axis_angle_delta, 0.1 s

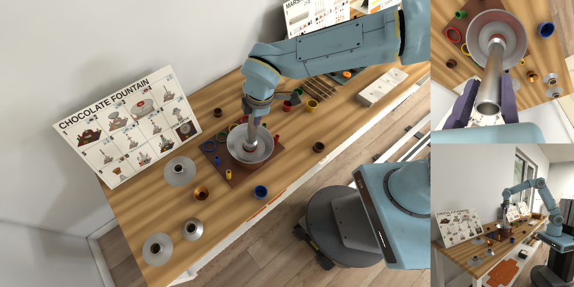R 559 -176 1039, -1 0 -100, -19 98 0, 37. Camera 659 190 1555, 4 -50 -87, -100 4 -7

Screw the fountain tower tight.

position: -0.4 -0.4 0.0; rotation: 0.00 0.00 1.00 18.5
